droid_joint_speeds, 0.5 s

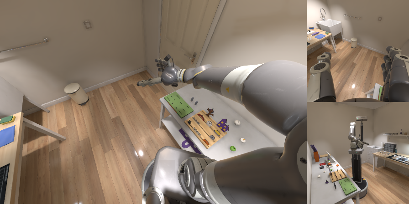R joints -9 -7 2 135 74 62 -50, 468 306 564, 32 87 -37, 94 -34 2, 152, tips 0 -92 176, 30 90 178, 0 90 178, -30 90 178. Torso joints 902. Base. Camera 11 175 961, 56 14 -81, 25 -97 0

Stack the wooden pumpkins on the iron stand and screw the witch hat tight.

[0.00, 0.00, 0.00, 0.00, 0.01, -0.01, 0.00, 0.00, 0.000, 0.000, 0.000, 0.000, 0.000, 0.000, 0.000, 0.000, 0.000, 0.000, 0.000, 0.000, 0.000, 0.146, -0.014, -0.410]
